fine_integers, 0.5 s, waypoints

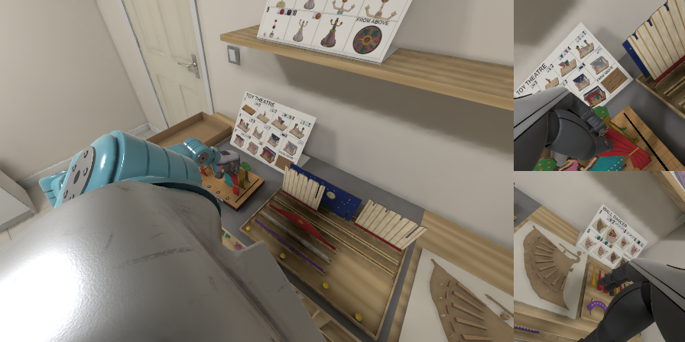R 395 -339 1074, 0 0 -100, 100 0 0, 96, tips 15 -12 123, 21 106 124, 4 106 125. L 270 594 913, 9 4 -100, -92 -38 -9, 0, tips 15 -41 124, 21 -55 125, 4 -55 125. Base. Head 60 45. Camera 74 70 1487, 35 61 -71, 87 -50 0
39501,-33940,107390,-22209,-22219,3,9600,1504,-1200,12308,2120,10562,12425,405,10631,12533,27041,59425,91252,-25443,17037,-815,0,1506,-4127,12432,2061,-5481,12534,400,-5494,12525,0,0,0,10461,7924

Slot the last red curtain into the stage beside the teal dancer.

39492,-33945,107390,-22208,-22219,0,9600,1500,-1198,12309,2123,10560,12426,403,10630,12534,27040,59445,89043,-25438,17037,-810,0,1605,-5927,11732,1996,-4289,12062,439,-4836,12232,-8,17,-1,10459,7925
